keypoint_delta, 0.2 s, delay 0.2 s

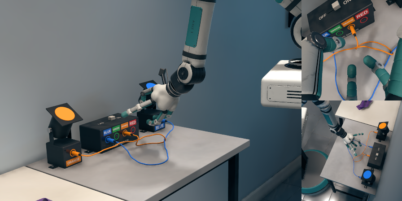R -22 408 1533, -56 64 52, 59 75 -29, 46, tips 0 -32 147, 111 -36 131, 18 25 147, -18 25 147, -112 -36 129. Base. Camera 1399, -1 23 97, 100 3 0

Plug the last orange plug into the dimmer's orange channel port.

R526472479498494503502501501t500499500i502500498m501501500r499502500l500500500 B500500500
